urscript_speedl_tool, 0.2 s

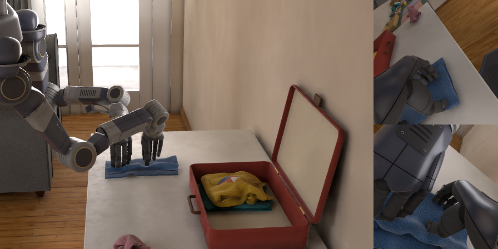R -123 837 1872, -5 100 -4, -10 4 99, 43, tips 15 21 124, 21 78 125, 4 78 125, -12 74 121, -27 75 109. L -232 838 1852, -4 99 -10, -16 9 98, 48, tips 15 -15 124, 21 -77 125, 4 -78 125, -13 -75 122, -28 -79 109. Base. Camera 858, 1 35 94, 100 -2 0

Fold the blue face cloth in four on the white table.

speedl(in_tool([0.002, -0.015, 0.001, 0.00, 0.00, 0.00]), a=5) # right
rq_move(125) # right
set_thumb([0.000, -0.018, 0.002]) # right
set_index([0.000, 0.001, -0.001]) # right
set_middle([0.000, 0.007, -0.001]) # right
set_ring([0.000, 0.018, 0.000]) # right
set_little([0.000, 0.017, 0.000]) # right
speedl(in_tool([0.000, -0.005, 0.005, -0.04, 0.00, -0.01]), a=5) # left
rq_move(82) # left
set_thumb([0.001, 0.008, 0.000]) # left
set_index([0.000, -0.010, 0.000]) # left
set_middle([-0.001, -0.012, 0.000]) # left
set_ring([0.000, -0.012, 0.000]) # left
set_little([-0.001, -0.006, 0.000]) # left
set_base([0.000, 0.000, 0.00])
